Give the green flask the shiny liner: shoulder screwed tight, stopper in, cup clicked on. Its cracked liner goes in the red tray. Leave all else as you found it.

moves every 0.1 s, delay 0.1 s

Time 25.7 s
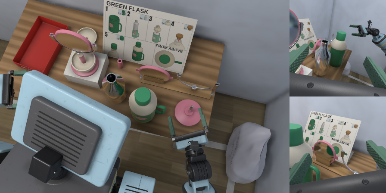C573 R538754310481506598592466520110e546794192 L398737328599507509508504400110e319799291

hold
R500498500 L500498500
R500493500e498499503 L500493500e495491498
R500487500e496495505 L500487499e492483496
R500481500e496490505 L500482499e493478495
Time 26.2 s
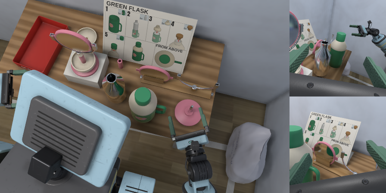C573 R538751310481506598592465520110e545793194 L398733327599507508508504400110e317795291

R500476500501500500500e498486506 L500477500501500500500e494474497
R500472500e501483507 L499473500e493470500
R500474500e501482506 L499473500e494472500
R499475500e501481505 L500475500e495473499
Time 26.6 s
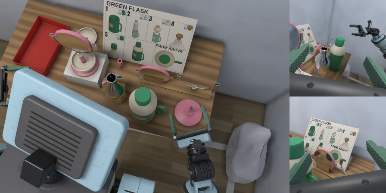C573 R538740310481505598592465520110e545788196 L398724327599507509508505400110e315785291

R500478499500500500500e498482503 L500479499e498477497
R500479499e498482502 L500479499e499478496
R500479500e498482502 L500478500e498477496
R500478500e498481502 L500478500501500500500e498475496
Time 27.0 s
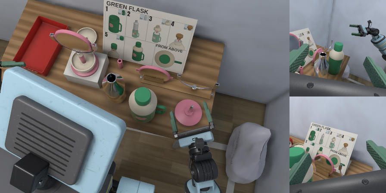C573 R537731310481505598592465520110e545780197 L398714327599506508508505400110e314775290

R500478500e497481502 L500479500e499477495
R499477500501500500500e497480502 L500477499e499475495
R499477500e497480501 L500477499e498474494
R500479499e497480501 L500479500e498475493
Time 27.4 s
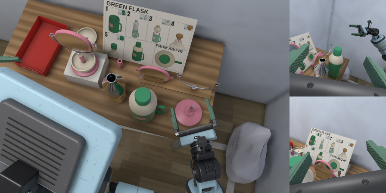C573 R537720310481504598592465520110e544771199 L398703327599506508508506400110e313763288

R500480499e497480501 L500480500e499476493
R500481500e496480501 L500481500e499476492
R500486501499500500500e495482500 L500485501e499477489
R500491501e494483498 L500490502499500500500e499479487
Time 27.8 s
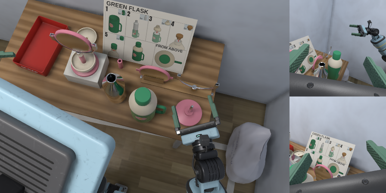C573 R537711310481504598592465519110e542762199 L398695327599506508508506400110e313752285

R501498501498500500500e496489498 L500497503e497486490
R500503501 L501503502498499501500
R500504501
R500498500500500500500
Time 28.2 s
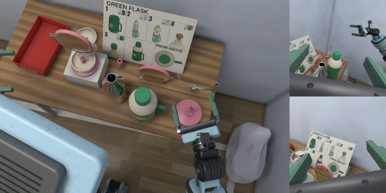C573 R538712310481506598592466520110e540758198 L398694328599507509509503400110e312747281

hold
hold
B500499500
L500499500 B499495500
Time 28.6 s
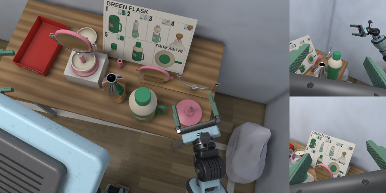C573 R538711310481506598592466520110e540758198 L398694328599507509509504400110e311746281

B497488500
B496481500
B495476500
B494471500
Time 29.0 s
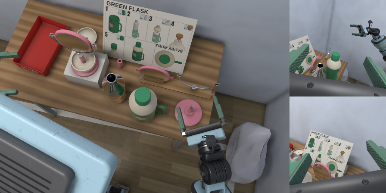C573 R543711308481506598592465520110e545758196 L404694325599507509509504400110e316746279

B493468500
B493466501
B493466501
B493468500
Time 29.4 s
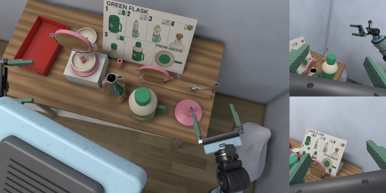C573 R556711301480506598592466520110e557758190 L416694318599507509509504400110e328746273

B493471500
B494475500
B496480500
B497486500
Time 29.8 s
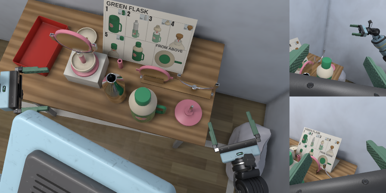C573 R568711295480506598592466520110e571758183 L429694312599507509509504400110e342746266

B499493500
hold
hold
hold
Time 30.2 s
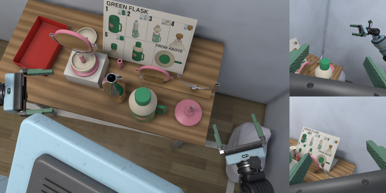C573 R569711295480506598592466520110e573758182 L430694312599507509509504400110e343746265

hold
hold
hold
hold
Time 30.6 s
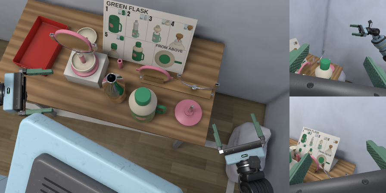C573 R570711294480506598592466520110e573758182 L430694312599507509509504400110e343746265

R495508504498498500500 L505505501500499501500
R489518508497495501500 L513510502500498503500
R484526512494491502500 L520516504499497505500
R481532514492487501500 L525521505499495507500
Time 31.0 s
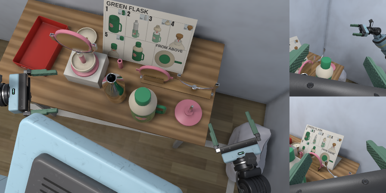C573 R566716297475509596591467526110e572758183 L434697312599510511511504401110e344746266

R479533514491485501500 L529526506498494509500
R479532513490485501460 L532528506498493511478
R481530511489485500460 L531527506498492512500
R482529510489485499460 L529526506497491512500
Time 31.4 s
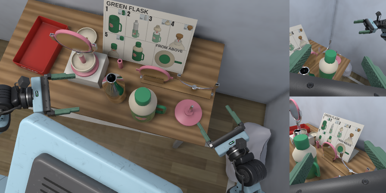C573 R557730303455522587583474550094e576756187 L447708315595524519519503402095e345743270

R483529510489485499463 L527526506496491512500
R483528510490485498500 L526525505496491512500
R484527509490485497500 L526524505496491512500
R484527509490485496500 L526524505495491512500
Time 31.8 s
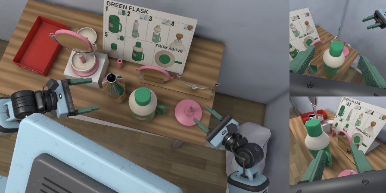C573 R550743308438536570569482570050e580753196 L459719317586542529531502405088e353743279

R484528509490485496500 L526524505495491512500
R484528509490485495500 L526524505495491512500
R484528509490486494500 L526525505494491512500
R484529510491486493500 L527525504494492511500
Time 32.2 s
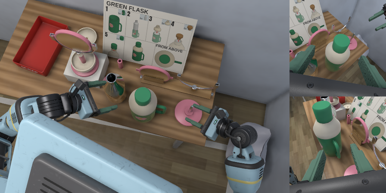C573 R542757312427551545548491587050e580750213 L472731320571561536545501411088e372744290

R483532511492485493500 L530527504494492511500
R482534512492486492500 L530527505494492510500
R482535513493487492500e481499536 L528524504495493508500
R483534514494489493500e479500534 L524520503496495506500
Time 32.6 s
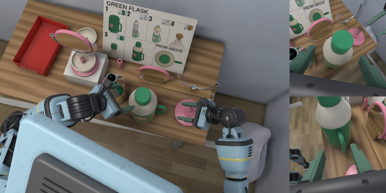C573 R534772318426563522527498596050e573749229 L485743322557573537555500416088e390744294

R486527511496492494500 L517515502498497504500
R490518507498495496500 L511511501499498502500
R495508504 L506504500
hold
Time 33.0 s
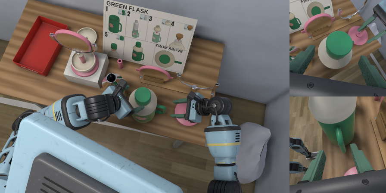C573 R530780321428568513518500598050e568749237 L491748323552577537558500418088e396745294

hold
L500500500
R499501500 L501501501
R494507502 L505508503
R488513505 L510515506
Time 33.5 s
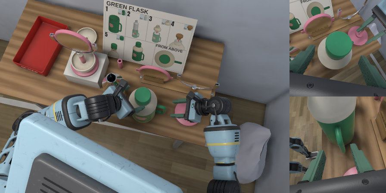C573 R529781321428568514519500598050e567749237 L491748323553576537558500418088e397745294

R483518507 L513520509
R482519507 L515521510
R481519505 L515522509
R482517504 L514520509
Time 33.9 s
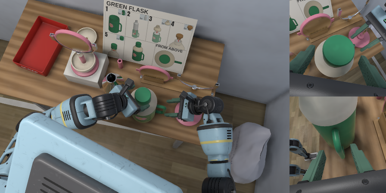C573 R522789324428568514519500598050e562752240 L497757327553577537558500418088e400747292

R485515503 L511516508500500500500
R489511502 L508512506
R494505502 L504506503
R498502501
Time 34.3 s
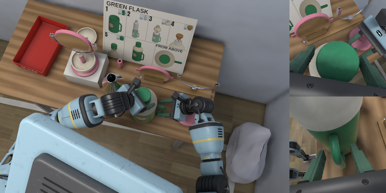C573 R517794325428568513519500598050e559753241 L501763330552577537558500418088e403748292

L500500500
R500500500500500499460 L500500500500500500460
R500500500500500500460 L500500500500500500460
R500499500500500500460 L500500500500500500460
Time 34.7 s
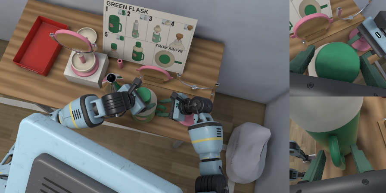C573 R516794325428568514519500598038e559753241 L502763330553577537558500418088e403748291

R500500499500500500470
hold
R500500500
L500500500500500500460
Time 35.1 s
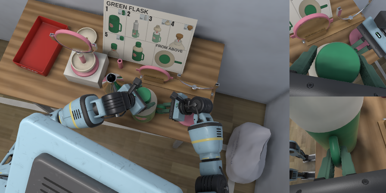C573 R516794325428568514519500598014e559753241 L502763330553577537558500418066e403748291

L500500500500500500490
L500500500500500500490
L500500499500500500490
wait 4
L500498500
L500496500
L500494500
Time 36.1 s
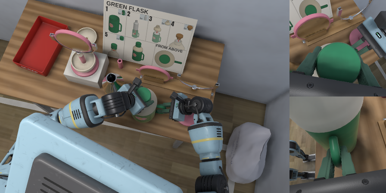C573 R516794325428568514519500598014e559753241 L502763330553577537558500418064e403748291

L500491500
L500488500
L501481500
L500474500
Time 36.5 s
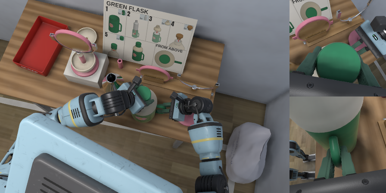C573 R516794325428568514519500598014e559753241 L502758330553577537558500418064e403746293

L498469500
L491469501
L482474502500499500500
L469481503500498500500
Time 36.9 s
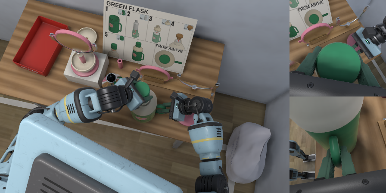C573 R516794325428568514519500598014e559753241 L498744330553576537558500419064e403740297

L460489502500497500500
L454500501499497500500e463508494
L452510501499497500500e458512488
L453520500500497501500e455513484
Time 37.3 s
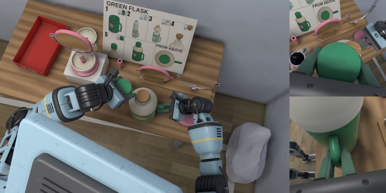C573 R516794325428568514519500598014e559753241 L478744331551576539562499421064e387743295

L455525500500497501500
L456531500500497500500
L459533501500497500500
L461537502500496500500
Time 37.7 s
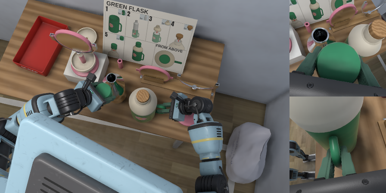C573 R516794325428568514519500598014e559753241 L459756331549577542565500424064e367748285

L462538504500496500500
L465539505500496500500
L466540507500496500500
L468541509500497500500
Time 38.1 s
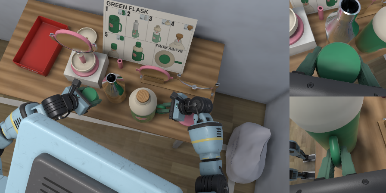C573 R516794325428568514519500598014e559753241 L444773333546577545570500428064e353749273

L469542511500497500500
L471543513500497500500
L473542515500497500500
L475543515500497500500
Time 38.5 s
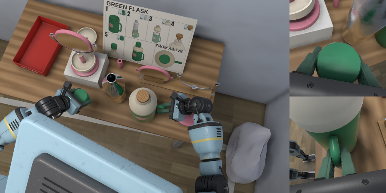C573 R516794325428568514519500598014e559753241 L431792339544577546573499431064e347749265

L478545515500497501500
L484542512
L489536509500498500500
L494528505
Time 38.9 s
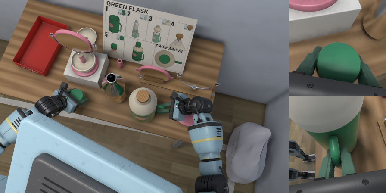C573 R516794325428568514519500598014e559753241 L424808344543577548575500434064e348752264

L498520501
L500510499
hold
hold
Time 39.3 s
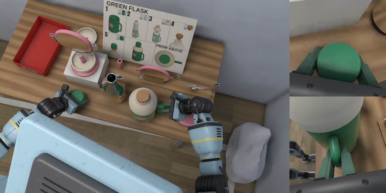C573 R516794325428568514519500598014e559753241 L423815345542577548576500435064e350754263

hold
L500502500
L500504500
L501505500
L500504500
L500504500
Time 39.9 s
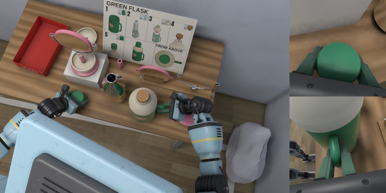C573 R516794325428568514519500598014e559753241 L423817345542577548576499435064e351755262

L500504500
L500505500
L500500500
hold
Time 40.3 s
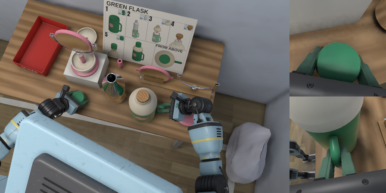C573 R516794325428568514519500598014e559753241 L423818345542576549576500435064e351755262

hold
hold
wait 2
L500500500500500500524
hold
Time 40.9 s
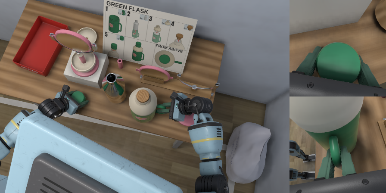C573 R516794325428568514519500598014e559753241 L423818345542577548576500435064e351755262

hold
hold
hold
hold
L497491497
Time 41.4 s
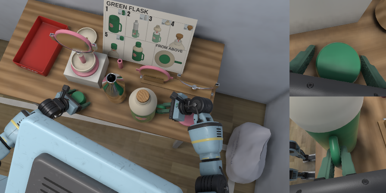C573 R516794325428568514519500598014e559753241 L423818345542577548576500435088e351755262

L494481494
L493469490500501500500
L496460488500502500500
L504456488500502500500
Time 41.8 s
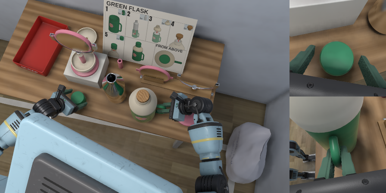C573 R516794325428568514519500598014e559753241 L421805341543577548575500433088e344750261

L515454489500503500484
L525456492500503500500
L532458492500504500500
L537461492500504500500
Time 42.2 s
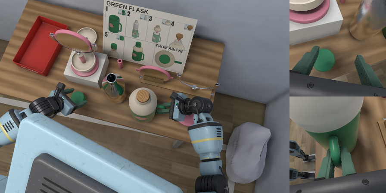C573 R516794325428568514519500598014e559753241 L428788337544577546572500431072e343747263

L539464492500504500500e522503523
L542467491500504500500
L543468490500505500500
L543470489499505500500
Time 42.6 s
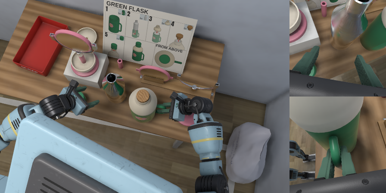C573 R516794325428568514519500598014e559753241 L446773333547577544567500426072e352749272

L544470489500504499500
L544471489500504499500
L544471489500504500500
L544472489500504500500
